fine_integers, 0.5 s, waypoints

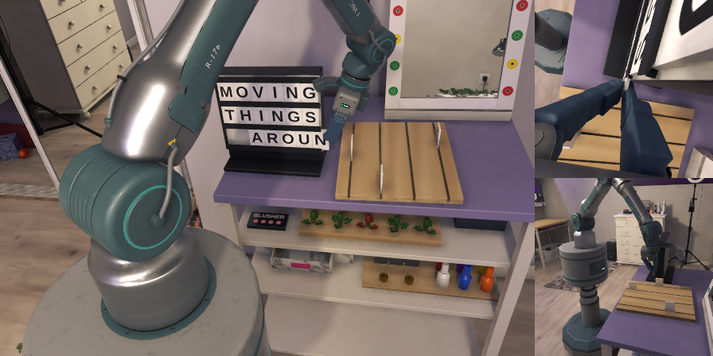R 595 41 88, -12 33 -94, 93 37 1, 3. Camera -179 -437 638, 60 54 -58, 61 -79 -11
59481,4090,8802,-15847,-23486,-2960,265

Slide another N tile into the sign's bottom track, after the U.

59413,4253,8765,-15918,-23410,-2955,1463
